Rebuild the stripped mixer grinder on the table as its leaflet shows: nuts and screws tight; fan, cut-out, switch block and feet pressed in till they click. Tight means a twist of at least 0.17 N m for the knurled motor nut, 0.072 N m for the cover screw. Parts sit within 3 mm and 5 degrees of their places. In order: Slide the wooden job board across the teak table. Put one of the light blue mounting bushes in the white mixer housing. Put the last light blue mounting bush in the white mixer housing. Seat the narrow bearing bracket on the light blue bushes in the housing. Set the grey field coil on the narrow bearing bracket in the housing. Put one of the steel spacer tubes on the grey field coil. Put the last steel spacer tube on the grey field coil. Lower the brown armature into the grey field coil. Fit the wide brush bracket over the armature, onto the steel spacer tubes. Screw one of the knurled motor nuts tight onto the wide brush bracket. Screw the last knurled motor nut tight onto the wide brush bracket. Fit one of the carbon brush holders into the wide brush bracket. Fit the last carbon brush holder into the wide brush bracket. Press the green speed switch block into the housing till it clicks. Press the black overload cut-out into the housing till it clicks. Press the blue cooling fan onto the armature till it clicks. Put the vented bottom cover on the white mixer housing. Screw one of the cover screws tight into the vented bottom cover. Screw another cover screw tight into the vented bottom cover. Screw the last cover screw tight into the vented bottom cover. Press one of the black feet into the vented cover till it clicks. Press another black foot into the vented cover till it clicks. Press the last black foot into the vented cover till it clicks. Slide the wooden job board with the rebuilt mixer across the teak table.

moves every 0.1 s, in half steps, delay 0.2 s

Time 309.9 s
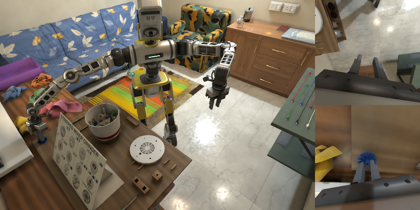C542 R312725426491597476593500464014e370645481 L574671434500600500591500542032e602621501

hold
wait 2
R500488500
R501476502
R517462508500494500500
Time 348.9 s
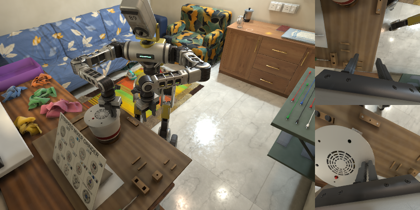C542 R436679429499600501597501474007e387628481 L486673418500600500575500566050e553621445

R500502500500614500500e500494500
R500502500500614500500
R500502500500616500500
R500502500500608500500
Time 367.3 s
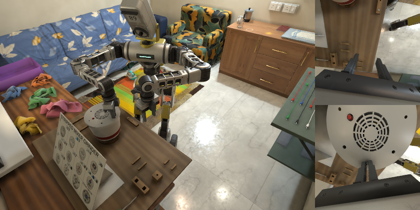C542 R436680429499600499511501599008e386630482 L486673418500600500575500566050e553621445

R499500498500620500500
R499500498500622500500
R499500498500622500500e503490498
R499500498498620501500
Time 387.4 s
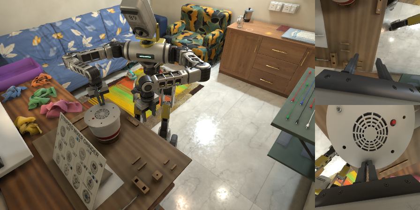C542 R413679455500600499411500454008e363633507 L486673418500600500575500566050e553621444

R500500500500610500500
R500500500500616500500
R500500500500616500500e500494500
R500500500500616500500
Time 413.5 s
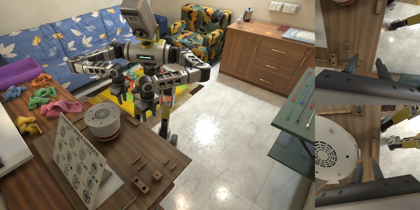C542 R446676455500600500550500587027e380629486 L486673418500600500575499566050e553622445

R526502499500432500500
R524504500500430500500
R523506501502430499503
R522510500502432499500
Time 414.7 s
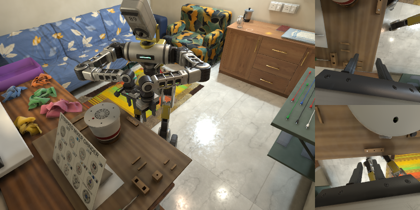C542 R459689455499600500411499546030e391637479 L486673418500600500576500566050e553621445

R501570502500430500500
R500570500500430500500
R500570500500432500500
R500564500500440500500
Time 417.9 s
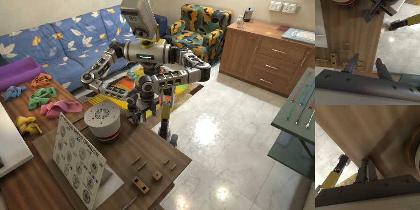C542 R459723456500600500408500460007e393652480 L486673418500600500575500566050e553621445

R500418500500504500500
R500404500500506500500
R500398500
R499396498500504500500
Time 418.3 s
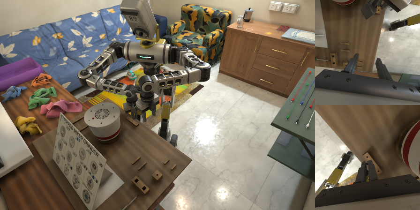C542 R459709456500600500408500461007e391645479 L486673418500600500575500566050e553621445

R491398494500506500500
R478404489503508501500
R456418475503512501500
R436436464500512500500
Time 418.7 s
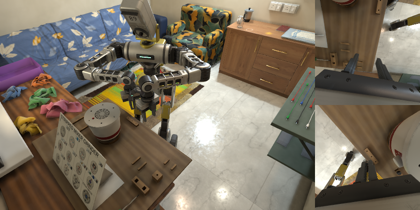C542 R458687455500600499406500465007e390634479 L486673418500600500575500566050e553621445

R421462455500514500500
R414482452500514500500
R412494449498514501500
R409498449498514501500
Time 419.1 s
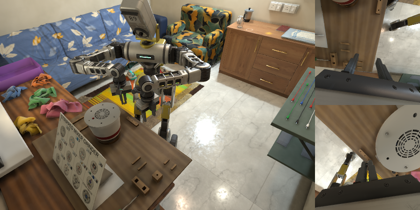C542 R443672447500600500403500475007e382628485 L486673418500600500575500566050e553621445

R409500449501514502500
R409502449501514502500
R409502449498514501500
R412500449498512501500
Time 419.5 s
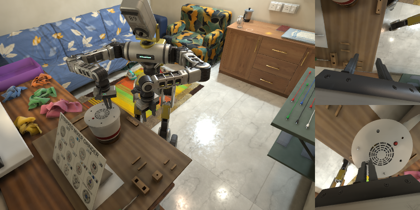C542 R427672437500600500401500484007e377628489 L486673418500600500575500566050e553621445

R423500456498510501500
R439502464498510501500
R459508475498508501500
R475514485
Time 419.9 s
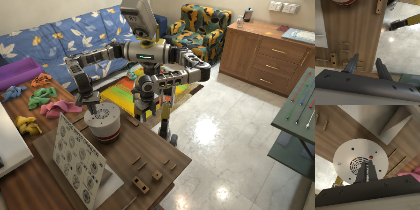C542 R408672427500600500400500493007e376629490 L486673418500600500575500566050e553621445

R488510494
R497504499
hold
hold
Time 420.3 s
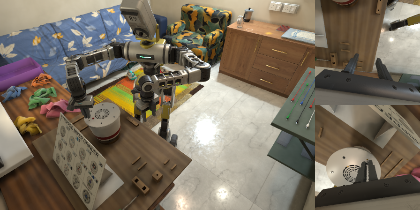C542 R402674423500600500400500496007e376629490 L486673418500600500575500566050e553621445

hold
R502504499
R502508499
R502510499
R500510500
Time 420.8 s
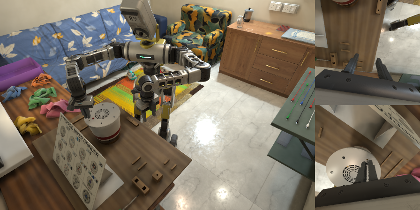C542 R402674423500600500400500496007e376630490 L486673418500600500575500566050e553621445

R500510500502500499500
R500510500
R502510499
R500512500
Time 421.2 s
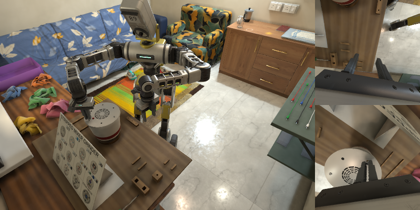C542 R402676423500600500400500496007e376631490 L486673418500600500575500566050e553621445

R500512500
R500510500
R500506500
hold
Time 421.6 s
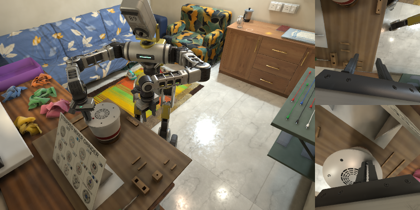C542 R402679423500600500400500496007e376632490 L486673418500600500575500566050e553621445

hold
R500504500500534500500e500492500
R502504499500568500500
R502504499500592500500
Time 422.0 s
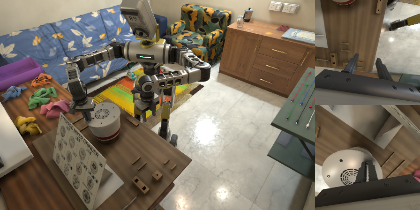C542 R402679423500600500400500499007e376632490 L486673418500600500575500566050e553621445

R502504499500606500500
R502504499500614500500
R502504499500616500500
R502504499500616500500
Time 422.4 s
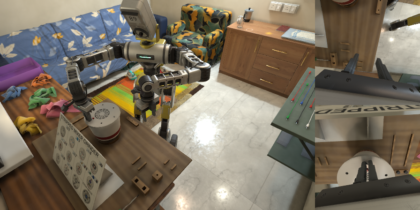C542 R402679423500600500423500563007e376631490 L486673418500600500575500566050e553621445

R502504499500614500500
R502504499500614500500
R502504499500616500500
R502504499500616500500
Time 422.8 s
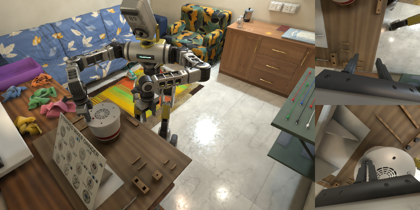C542 R402679423500600500506500600007e376631490 L486673418500600500575500566050e553621445

R502504499500614500500
R500504500500614500500
R500504500500616500500
R500504500500616500500
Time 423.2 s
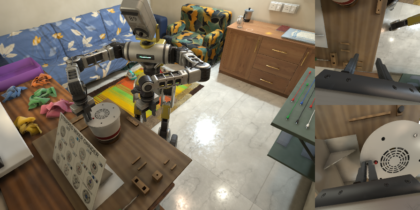C542 R402679423500600500571500570007e376631490 L486673418500600500575500566050e553621445

R500504500500616500500
R500504500500614500500
R500504500500614500500
R500504500500616500500e498496504
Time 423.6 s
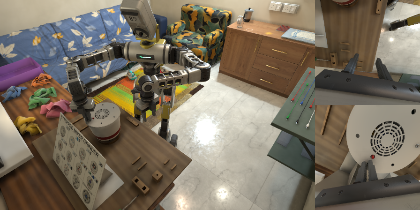C542 R402679423500600500600500493007e376631490 L486673418500600500575500566050e553621445

R500504500500616500500
R500504500500616500500
R500504500500614500500
R500504500500614500500
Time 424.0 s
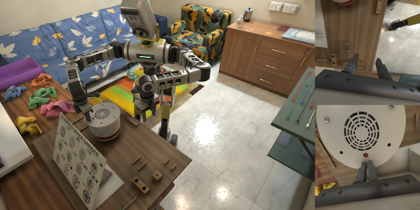C542 R402679423500600499561500421007e376631490 L486673418500600500575500566050e553621445

R500504500500614500500
R500504500500616500500
R500504500500612500500
R500504500500594500500
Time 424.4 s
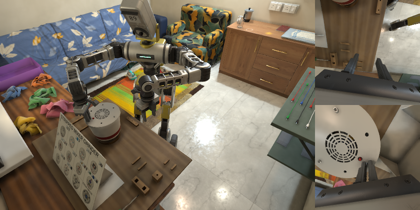C542 R402679423499600500482500402007e376631490 L486673418500600500575500566050e553621445

R500504500500570500500
R502504499500540500500
hold
hold
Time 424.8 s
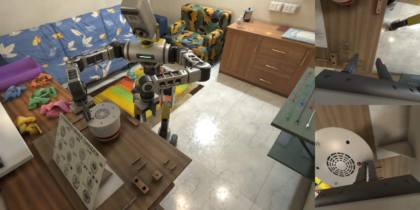C542 R402679423500600500429500430007e376631490 L486673418500600500575500566050e553621445

hold
R500500500
hold
hold
hold
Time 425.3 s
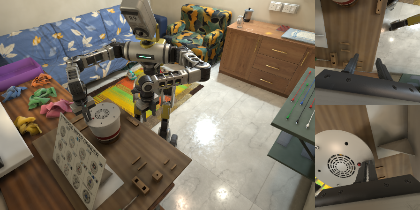C542 R402679423499600500427500432007e376631490 L486673418500600500575500566050e553621445

R500500500500500500510
R500500500500500500506
hold
hold
R500500500500488500500
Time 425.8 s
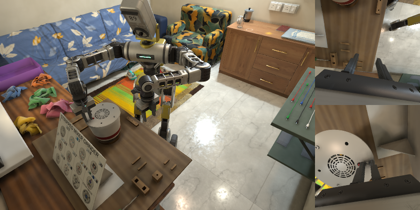C542 R402679423500600500427500432013e376631490 L486673418500600500575500566050e553621445

R502502499500458500500
R502502499500426500500
R502502499500402500500
R500500500500390500500
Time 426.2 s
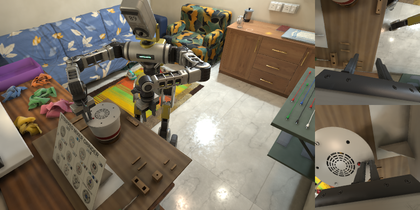C542 R402679423499600500437500423013e376631490 L486673418500600500575500566050e553621445

R500500500500384500500
R499498498500384500500
R500500500500384500500
R500500500500384500500
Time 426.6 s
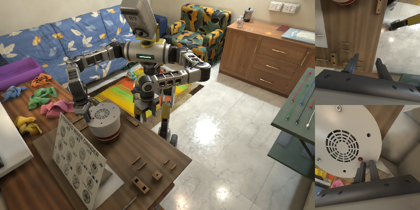C542 R402679423500600500509500400013e376632490 L486673418500600500575500566050e553621445

R500500500500384500500
R500500500500384500500
R502500499500384500500
R500500500500384500500
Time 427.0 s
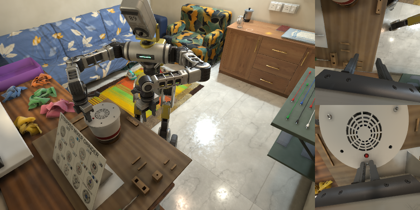C542 R402679423500600500581500441013e376632490 L486673418500600500575500566050e553621445

R500500500500384500500
R500500500500384500500
R500500500500384500500
R500500500500384500500
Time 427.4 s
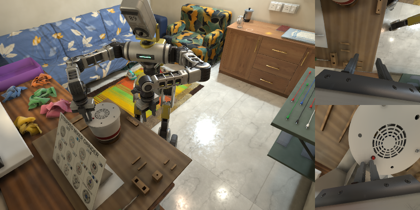C542 R402679423500600500597500523013e376632490 L486673418500600500575500566050e553621445

R500500500502384499500
R500500500502386499500
R500500500500386500500
R500500500500384500500
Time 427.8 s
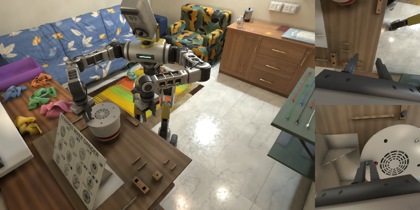C542 R402679423500600500547500588013e376632490 L486673418500600500575500566050e553621445

R500500500500384500500
R500500500500384500500
R500500500500384500500e500494500
R500500500500384500500
